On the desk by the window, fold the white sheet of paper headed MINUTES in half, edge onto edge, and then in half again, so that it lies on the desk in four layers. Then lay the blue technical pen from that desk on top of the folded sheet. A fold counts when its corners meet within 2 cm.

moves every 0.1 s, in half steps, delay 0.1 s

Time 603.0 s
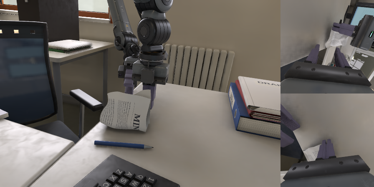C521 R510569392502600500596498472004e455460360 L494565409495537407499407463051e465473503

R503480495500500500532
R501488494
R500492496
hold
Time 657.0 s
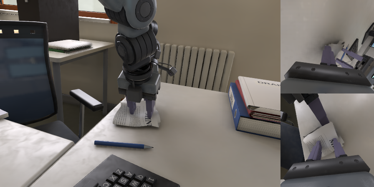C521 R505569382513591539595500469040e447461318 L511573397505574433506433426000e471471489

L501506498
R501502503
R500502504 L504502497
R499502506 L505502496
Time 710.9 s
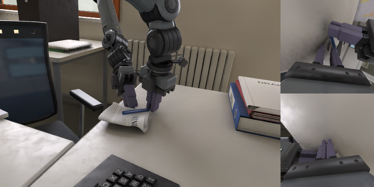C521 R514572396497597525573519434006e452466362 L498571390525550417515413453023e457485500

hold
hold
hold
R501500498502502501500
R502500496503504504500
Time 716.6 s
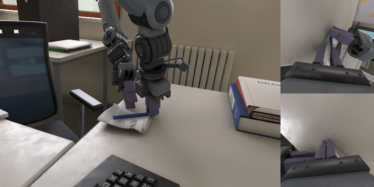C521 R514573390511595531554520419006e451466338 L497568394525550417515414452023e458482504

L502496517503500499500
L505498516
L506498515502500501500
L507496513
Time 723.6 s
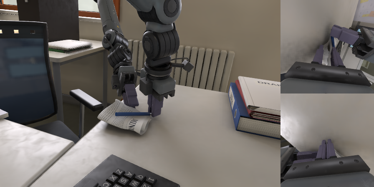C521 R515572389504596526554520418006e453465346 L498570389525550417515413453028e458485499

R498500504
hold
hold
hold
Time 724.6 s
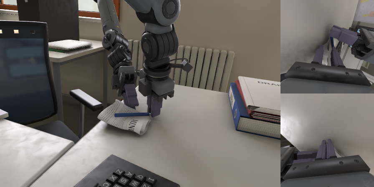C521 R514572389505596528554521419006e453465344 L499570389525550417515413453028e458485499

R500502500502502496500
R498502499503500495500
R500500500503500495500
R498500499504502497500
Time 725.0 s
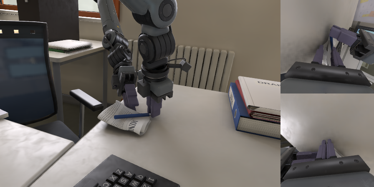C521 R514572389509595530555520419006e452465340 L499570389525550417515413453028e458485499

hold
R500502500501500498500
hold
hold
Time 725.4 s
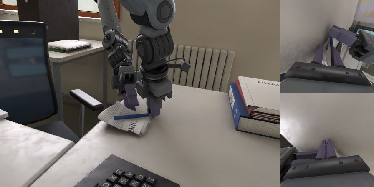C521 R515572389510595531554521419006e452466338 L499570389525550417515413453028e458485499

hold
L499502502
L501498503
L499494506
L500490509
L500492513
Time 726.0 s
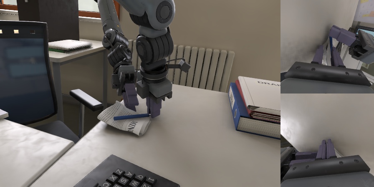C521 R514573389510595531554520419006e452466338 L498569389525550417515413452028e458484500

L499492515
L499494518
L502496517
L505496516502500501500
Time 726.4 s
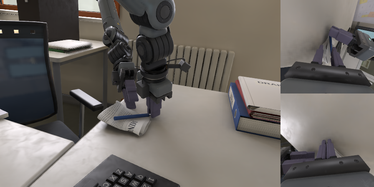C521 R514573389510595531554520419006e451466338 L498568393526550417515413452028e458482503

L505496516
L505496516502500501500
L505496516502500501500
L509496512502500501500
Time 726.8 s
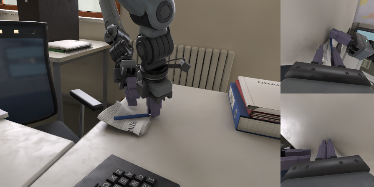C521 R514573389510595531554520419006e452466338 L499567396525551418515414451028e458481506

L510498510502500501500
L510500507e509490500
L508500507502500501500e507492499
Le502496501
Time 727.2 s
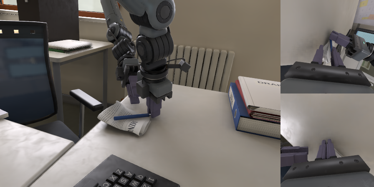C521 R514573389510595531554520419006e452466338 L501566399525552419516415450028e459479507

hold
hold
hold
R500500500498500499510
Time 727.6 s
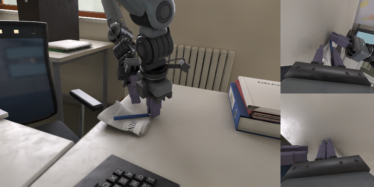C521 R514573389510595531554520419006e452466338 L502566399525553419516415450028e459478507

R500500500496500498512
R500500500497500496500
R500500500497500496500
R498500499496500498500
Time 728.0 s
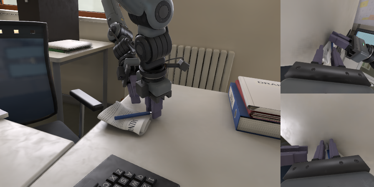C521 R514573389512595529555518418018e452466337 L502566399525553419516415450028e459478507

R499498502496500498500
R502498501495500497500
hold
R500500500498500499500
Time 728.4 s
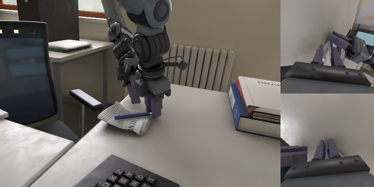C521 R514572389514596526555514418018e452465337 L502566399525553419516415450028e459478507

R500500500
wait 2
R500498500500500500504
hold
R502498501500500500511
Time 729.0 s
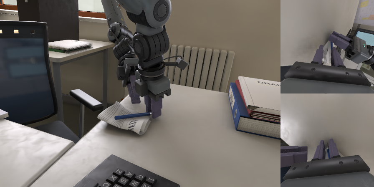C521 R514572389514596525555514418018e452465337 L502566399525553419516415450028e459478507

R501498503
R501496503500500500512
R500494500
R500494500500500500507
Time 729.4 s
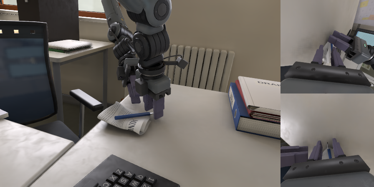C521 R515572389514596525555514418037e452465337 L502566399525553419516415450028e459478507

R500492500
R500492500500500500506
R500492500
R499492502500500500504
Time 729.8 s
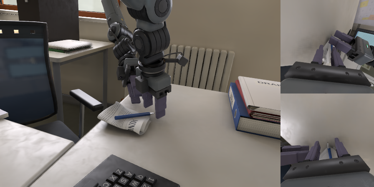C521 R515570389514596525555514418050e452464336 L502566399525553419516415450028e459478507

R497492501
R498492499
R499494497
hold
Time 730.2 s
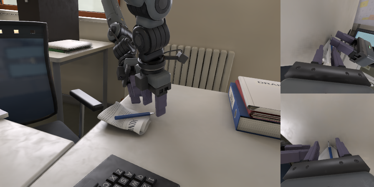C521 R514568389514596525555514418054e452463335 L502566399525553419516415450028e459478507

R500498500
R500498500500500500503
hold
hold
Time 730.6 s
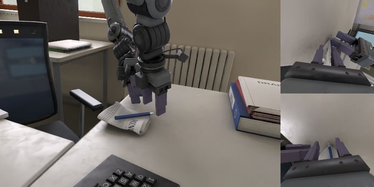C521 R514568389514596525555514418054e452462334 L502566399525553419516415450028e459478507

hold
hold
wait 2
R500502500500500500495
hold
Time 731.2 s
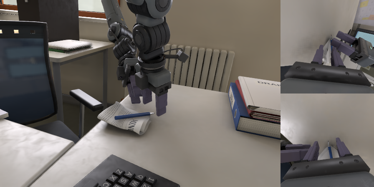C521 R514568389514596525555514417057e452462334 L502566399525553419516415450028e459478507

R500504500501498498500
R501504498
R501506498500498500496
R503506499500498500500
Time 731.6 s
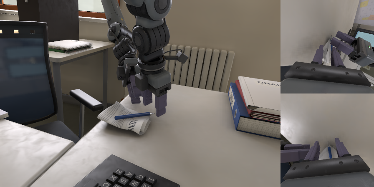C521 R514568389515596526556513418048e452463334 L502566399525553419516415450028e459478507

R502506501501498498496
R500508500
R501508498500498500496
R500508500
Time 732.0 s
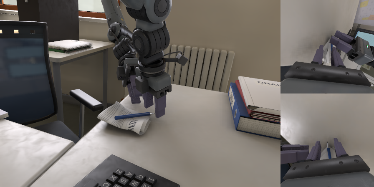C521 R515570389515595526557513419040e452463335 L502566399525553419516415450028e459478507

R502506501500500500496
R500506500
R500502500500500500496
hold
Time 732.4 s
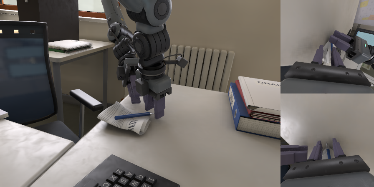C521 R515571389515595526557513419032e452464336 L502566399525553419516415450028e459478507

R502498501500500500496
hold
R500500500500500500496
hold
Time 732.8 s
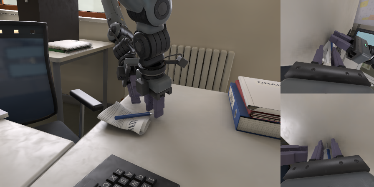C521 R515571389515595526557513419024e452464336 L502566399525553419516415450028e459478507

R500500500500500500496
R500502500
R500502500500500500496
hold
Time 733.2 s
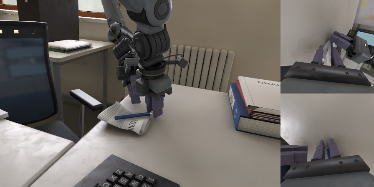C521 R515572389515595526557513419016e452464336 L502566399525553419516415450028e459478507

R500500500500500500496
hold
R500500500500500500497
hold
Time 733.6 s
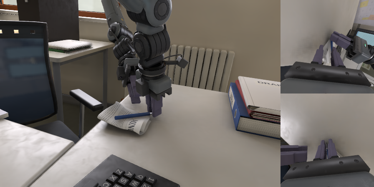C521 R515572389515595526557513419008e452464336 L502566399525553419516415450028e459478507

R500498500500500500497
hold
hold
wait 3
R500502500499500502500
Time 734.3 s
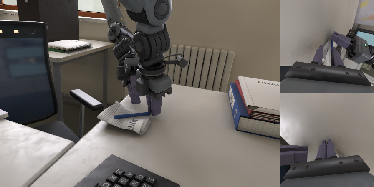C521 R515571389515595526557513419007e452464336 L502566399525553419516415450028e459478507

R500502500499500506500
R499500502498500508500
R502500501498500508500
R503500504499500506500
